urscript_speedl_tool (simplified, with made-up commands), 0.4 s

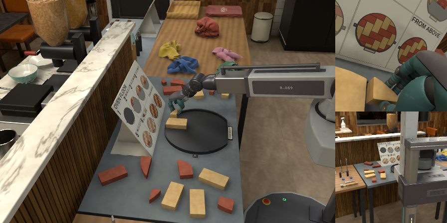R 24 898 1226, -1 100 -1, -83 0 56, 15, tips 15 33 121, 23 64 123, 6 62 122, -8 29 64, -17 31 57. Base. Camera 1745, -1 59 81, 100 2 0

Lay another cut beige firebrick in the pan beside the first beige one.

speedl(in_tool([0.002, 0.003, 0.033, -0.01, -0.01, 0.01]), a=5)
rq_move(254)
set_thumb([0.000, 0.000, 0.000])
set_index([0.000, 0.000, 0.000])
set_middle([0.000, 0.000, 0.000])
set_ring([0.000, 0.000, 0.000])
set_little([0.000, 0.000, 0.000])
set_base([0.000, 0.000, 0.000])
